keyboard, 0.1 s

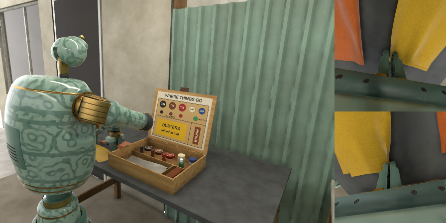R -300 584 1252, -2 100 -2, 61 3 79, 3. L -474 584 1403, -1 100 -2, -61 -2 -79, 7. Base. Camera 599, 1 23 97, 100 -4 0

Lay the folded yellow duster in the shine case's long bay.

R> x2 L> x1
